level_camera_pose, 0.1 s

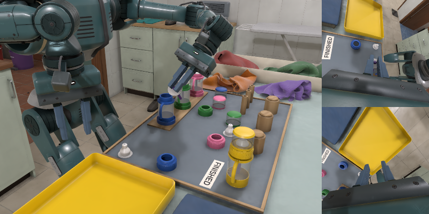R -169 276 470, 0 100 1, -89 0 -46, 34. L 39 288 735, -61 70 -36, -72 -31 62, 11. Base. Camera 1291, 0 43 90, 100 0 0
R458569367500600501411500454034 L510572434439570464428469562011 B500500500

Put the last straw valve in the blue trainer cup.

L510570439430562465438470572007
